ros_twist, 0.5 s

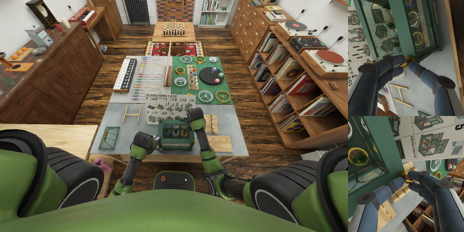R 511 -109 223, 61 -12 -79, 77 -14 62, 6, tips 0 -12 144, 12 12 146, -12 11 146. L 345 127 224, 56 -25 -79, -73 31 -61, 6, tips 0 12 144, 12 -10 145, -12 -11 145. Base. Camera 96 4 986, 51 3 -86, 5 -100 0

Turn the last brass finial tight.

right_twist: {linear: {x: 0.014, y: 0.013, z: -0.001}, angular: {x: -0.01, y: 0.01, z: -1.98}}
right_gripper: {position: 0.000}
right_thumb: {thumb_x: 0.000, thumb_y: 0.000, thumb_z: 0.000}
right_index: {index_x: 0.000, index_y: 0.000, index_z: 0.000}
right_middle: {middle_x: 0.000, middle_y: 0.000, middle_z: 0.000}
left_twist: {linear: {x: 0.017, y: 0.010, z: -0.001}, angular: {x: -0.02, y: 0.00, z: -1.95}}
left_gripper: {position: 0.002}
left_thumb: {thumb_x: 0.000, thumb_y: 0.000, thumb_z: 0.000}
left_index: {index_x: 0.000, index_y: 0.000, index_z: 0.000}
left_middle: {middle_x: 0.000, middle_y: 0.000, middle_z: 0.000}
cmd_vel: {linear: {x: 0.000, y: 0.000}, angular: {z: 0.000}}
